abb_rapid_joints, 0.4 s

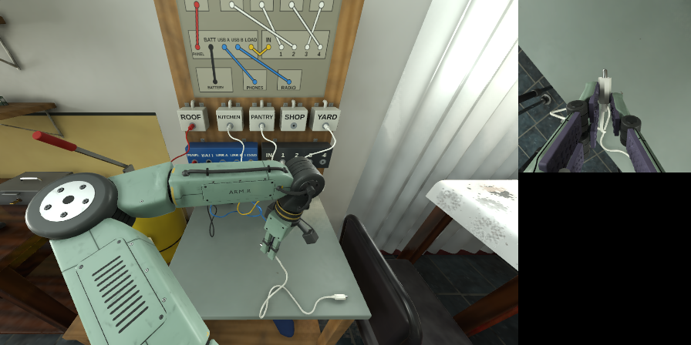R joints -57 111 74 133 -113 -99 -130, 540 -34 138, 1 22 -98, 78 -62 -13, 13. Torso joints 608. Base. Head 0 33. Camera 245 0 579, 84 0 -54, 0 -100 0
MoveAbsJ [-56.6,111.0,74.1,133.4,-113.0,-99.0,-129.8], vmax, fine, tool0;
g_MoveTo 12.5;
Set_torso [608.1];
Set_base [0.0,0.0,0.0];
Set_head [0.0,32.7];

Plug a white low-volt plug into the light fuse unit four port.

MoveAbsJ [-35.1,114.7,76.2,121.4,-114.7,-103.0,-117.2], vmax, fine, tool0;
g_MoveTo 0.0;
Set_head [0.1,32.7];
